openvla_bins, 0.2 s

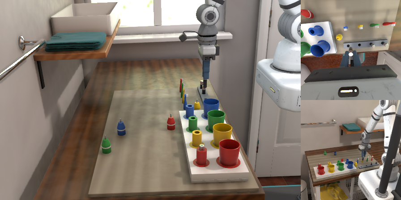R 209 -96 1268, 4 92 40, -1 -40 92, 13. Base. Camera 570, -4 -92 -40

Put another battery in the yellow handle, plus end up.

119 136 95 128 128 128 0 128 128 128
